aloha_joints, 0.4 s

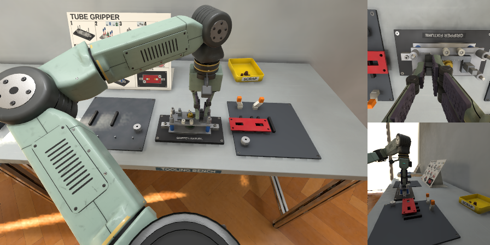R joints -53 107 73 113 66 98 118, 636 -52 944, -2 0 -100, 4 100 0, 11. Torso joints 591. Base. Camera 235 1 1320, 68 1 -73, 1 -100 0
[-0.931, 1.876, 1.275, 1.980, 1.157, 1.716, 2.059, 0.09, 0.591, 0.000, 0.000, 0.000]

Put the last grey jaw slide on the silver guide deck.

[-0.939, 1.875, 1.271, 1.996, 1.164, 1.708, 2.052, 0.06, 0.591, 0.000, 0.000, 0.000]
